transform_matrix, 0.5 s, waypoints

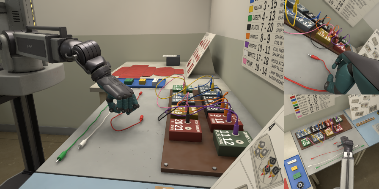R 603 -268 41, 0 -1 -100, 97 -22 0, 5, tips 17 30 104, 18 66 105, 6 36 87, -9 32 78, -18 32 70. Base. Camera 797 -886 314, -20 93 -30, 98 20 -2
matrix: 0.224 0.974 -0.002 0.603 0.974 -0.224 -0.008 -0.268 -0.008 0.000 -1.000 0.041; gripper: 0.005; thumb: 0.017 0.030 0.104; index: 0.018 0.066 0.105; middle: 0.006 0.036 0.087; ring: -0.009 0.032 0.078; little: -0.018 0.032 0.070
base: 0.000 0.000 0.000

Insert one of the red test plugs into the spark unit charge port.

matrix: -0.085 0.996 -0.032 0.651 0.913 0.091 0.397 -0.212 0.398 0.005 -0.917 0.026; thumb: 0.018 0.030 0.105; middle: 0.006 0.035 0.086; ring: -0.009 0.031 0.077; little: -0.017 0.033 0.071
